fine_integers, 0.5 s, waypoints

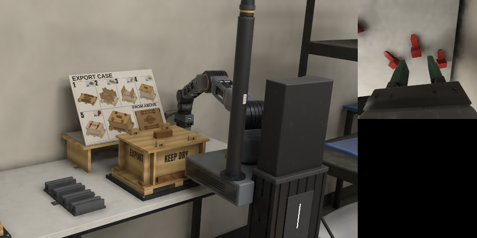R 663 -134 58, 0 0 -100, 100 1 0, 45. Base. Camera -1184 1188 748, 79 -55 -26, -56 -83 5
66270,-13435,5794,-22041,-22324,27,4476,0,0,0

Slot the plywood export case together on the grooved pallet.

66218,-13403,1630,-22122,-22397,8,3776,20,0,-1
